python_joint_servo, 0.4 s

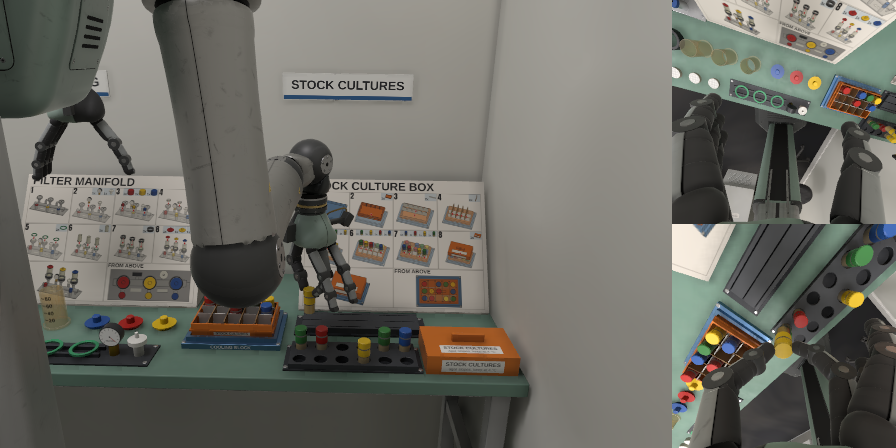R joints -15 3 16 115 33 -103 101, 336 -386 131, 0 0 -100, -85 -53 0, 17, tips 0 -19 144, 23 88 139, 0 16 146, -23 88 139. L joints 100 12 -106 98 -75 7 -94, 485 13 334, 0 0 -100, 0 -100 0, 126, tips 0 76 145, 23 -74 147, 0 -74 147, -23 -74 147. Torso joints 931. Base. Camera -487 -269 529, 93 -18 -32, -19 -98 1
right.servo_j([-0.267, 0.052, 0.276, 2.011, 0.580, -1.799, 1.763])
right.gripper.move(0.017)
right.move_thumb(0.000, -0.019, 0.144)
right.move_index(0.023, 0.088, 0.139)
right.move_middle(0.000, 0.016, 0.146)
right.move_ring(-0.023, 0.088, 0.139)
left.servo_j([1.737, 0.214, -1.851, 1.717, -1.307, 0.125, -1.645])
left.gripper.move(0.126)
left.move_thumb(0.000, 0.076, 0.145)
left.move_index(0.023, -0.074, 0.147)
left.move_middle(0.000, -0.074, 0.147)
left.move_ring(-0.023, -0.074, 0.147)
torso.move(0.931)
base.move(0.000, 0.000, 0.000)

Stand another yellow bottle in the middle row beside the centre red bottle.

right.servo_j([-0.202, 0.127, -0.026, 1.979, 0.586, -1.802, 2.046])
right.gripper.move(0.002)
right.move_thumb(0.000, -0.012, 0.142)
right.move_index(0.023, 0.079, 0.144)
right.move_middle(0.000, 0.004, 0.142)
right.move_ring(-0.023, 0.078, 0.144)
